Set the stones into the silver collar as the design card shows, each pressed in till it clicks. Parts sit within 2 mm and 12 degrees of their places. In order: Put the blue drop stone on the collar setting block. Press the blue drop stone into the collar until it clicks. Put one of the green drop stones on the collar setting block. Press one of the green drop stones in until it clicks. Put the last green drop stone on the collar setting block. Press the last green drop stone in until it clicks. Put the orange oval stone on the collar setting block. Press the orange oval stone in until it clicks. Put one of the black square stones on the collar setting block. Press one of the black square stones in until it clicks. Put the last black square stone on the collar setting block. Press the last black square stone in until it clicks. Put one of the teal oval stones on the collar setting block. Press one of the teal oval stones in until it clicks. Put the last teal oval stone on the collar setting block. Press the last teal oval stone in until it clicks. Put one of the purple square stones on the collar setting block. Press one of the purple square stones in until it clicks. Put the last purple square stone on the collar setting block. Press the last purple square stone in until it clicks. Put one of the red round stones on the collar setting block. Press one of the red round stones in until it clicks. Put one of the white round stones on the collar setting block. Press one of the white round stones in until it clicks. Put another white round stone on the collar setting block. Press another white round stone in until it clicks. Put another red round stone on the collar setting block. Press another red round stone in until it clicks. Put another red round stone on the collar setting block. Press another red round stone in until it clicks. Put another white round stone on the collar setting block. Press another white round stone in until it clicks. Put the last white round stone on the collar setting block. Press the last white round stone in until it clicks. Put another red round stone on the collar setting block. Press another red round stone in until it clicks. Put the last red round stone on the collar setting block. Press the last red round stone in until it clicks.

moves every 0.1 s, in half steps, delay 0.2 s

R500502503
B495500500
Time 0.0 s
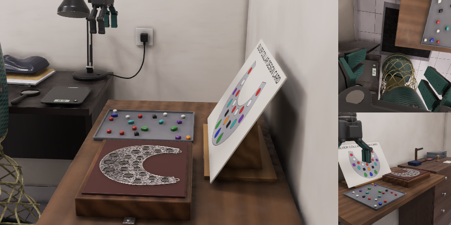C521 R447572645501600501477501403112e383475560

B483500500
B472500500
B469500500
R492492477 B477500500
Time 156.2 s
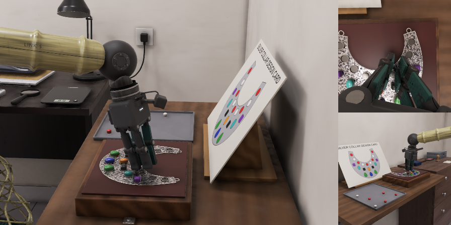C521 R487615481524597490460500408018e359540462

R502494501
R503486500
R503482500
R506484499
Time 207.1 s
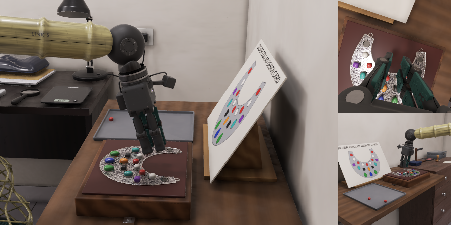C521 R491607494526596498493499400021e361536465

R459502629e512472521
R460506627e518470526
R460508627e523470529
R459510629e529470534
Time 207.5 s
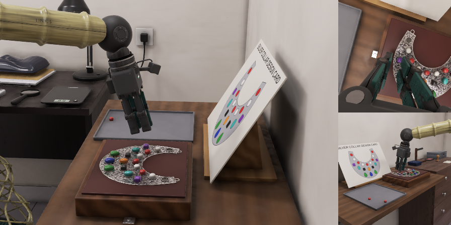C521 R482607521526596497493499400021e363530470

R459512629e533470539
R460516627e538470546
R462518626e543472549
R460522627e548472556
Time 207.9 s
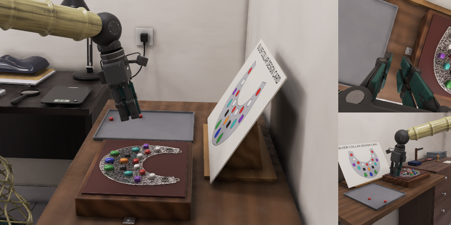C521 R474609549526596498493500400021e370523478

R461526623e551474563
R466530609e549482559
R471532590e546490552
R477534568e539496541
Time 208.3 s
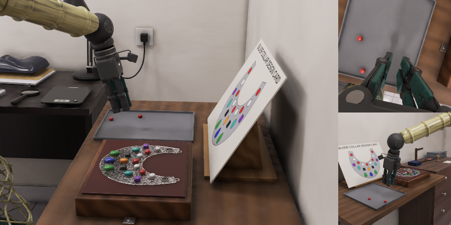C521 R465614575526596498493499400021e381517491

R484534548e532502531
R493528527e521506518
R496520512e511506508
R498510503e506506502
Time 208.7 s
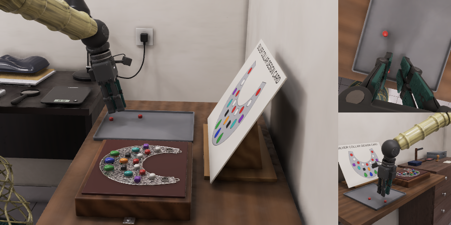C521 R461621588526597498493500400021e388516498

hold
hold
hold
hold
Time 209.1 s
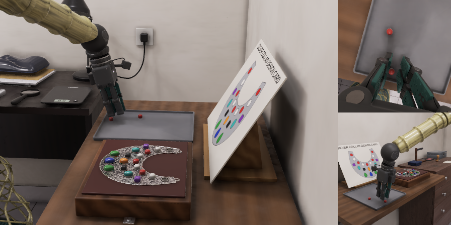C521 R461623589526597499493500400021e389517499

hold
R500500500
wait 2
R500506500
R502510501
R502514501
R500514500
R500510500
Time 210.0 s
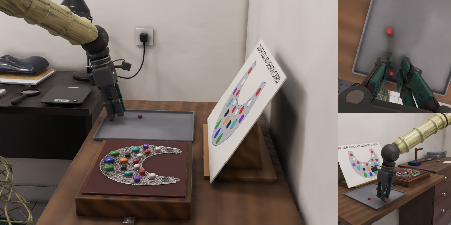C521 R461625589526597499493500400021e389518499

R500506500
R499504502
hold
hold
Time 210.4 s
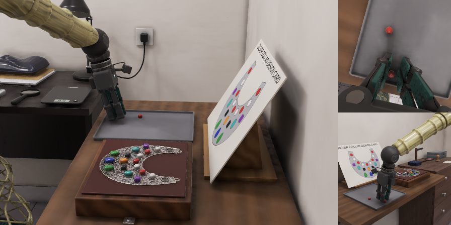C521 R461627589526597499493500400021e390518499

R500500500500500500487
hold
hold
hold
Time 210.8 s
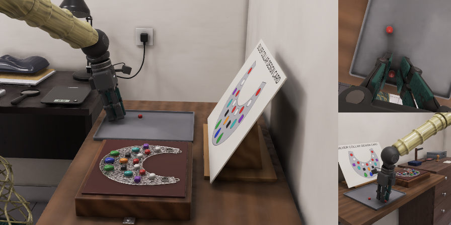C521 R461627589526597499493500400014e390518499

hold
hold
R500486500
R504470495e488494493
R515452474e475494479
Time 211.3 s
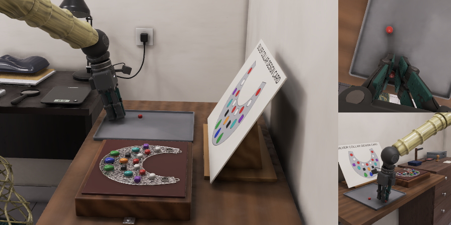C521 R461626589526597499493500400013e390518499

R530444445e465498467
R546446417e460508453
R558454398e461518449
R562466389e467524451
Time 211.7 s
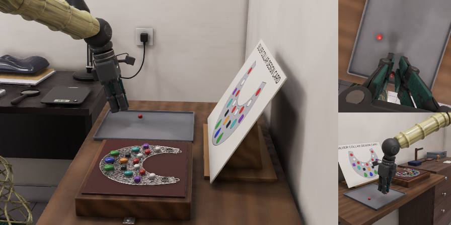C521 R467615578526597499493500400013e383518492

R563474388e474526458
R563480388e479526465
R565482386e484528468
R565486386e490528473
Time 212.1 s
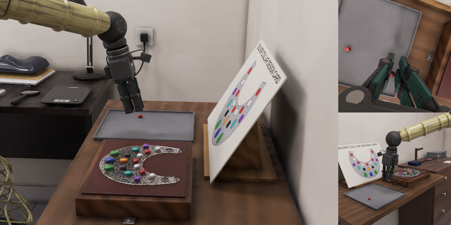C521 R481609554525597499493501400013e376523482

R565492386e495530476
R566496387e501530481
R564500390e505530486
R555506402e510530490
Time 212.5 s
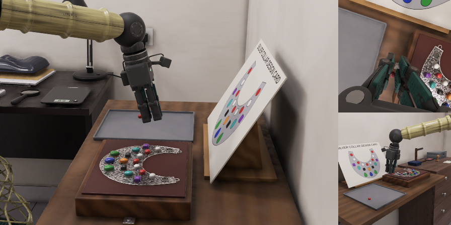C521 R496607526525597499493501400013e375530477

R549510417e512528494
R539516437
R528522456
R515522476
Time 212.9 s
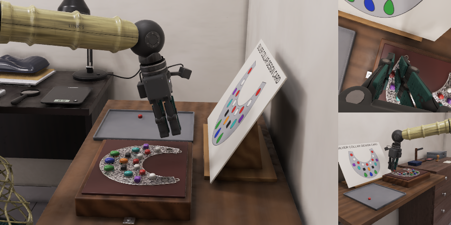C521 R505610510525597499493501400013e378536475

R505516494
R500508503
hold
hold
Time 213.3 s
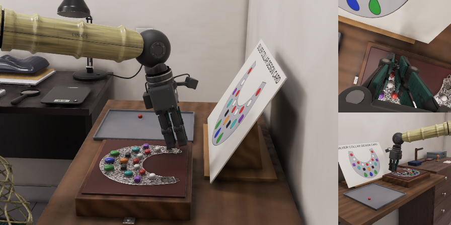C521 R507613507526597498493500400013e379538475

R500500500
hold
R499502502
R499504502
R500506500
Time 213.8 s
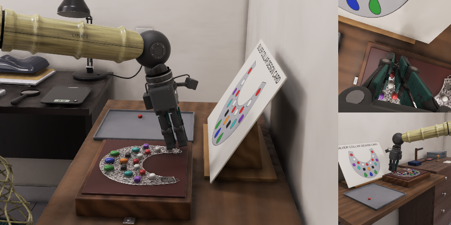C521 R506614507526597498493500400013e379538475

R502506501
R500506503
R499504502
hold
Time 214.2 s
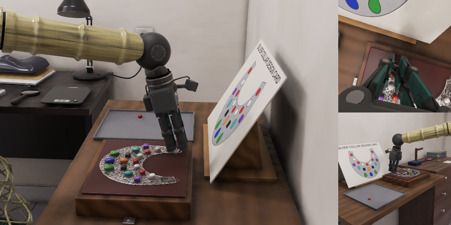C521 R507615507526597498493500400013e379539475

R500502500
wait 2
R500502500500500500510
R500502500500500500505
hold
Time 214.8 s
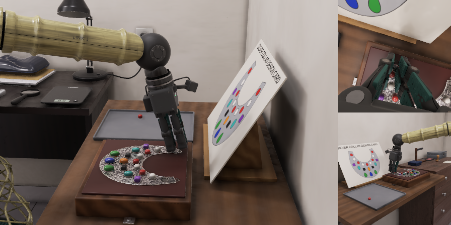C521 R507615507526597498493500400019e379539475

hold
R500494500
R502486501
R504482501
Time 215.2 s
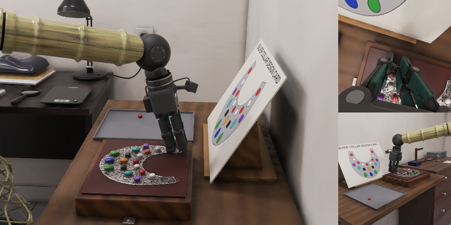C521 R507615507526597498493500400018e379539475

R506486502
R506492502
hold
hold
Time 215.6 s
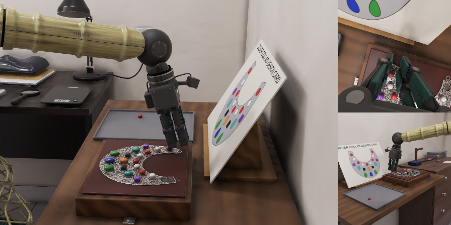C521 R508612507526597498493500400018e380538476

R499498502500500500482
hold
R500500500
hold
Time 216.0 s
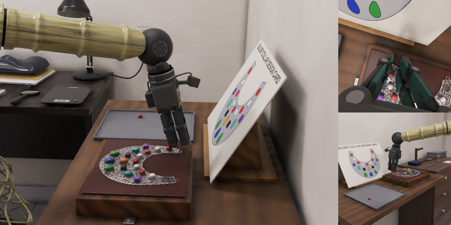C521 R508612507526597498493500400000e380538476

hold
R499504502
R499510502e501510496
R500512500
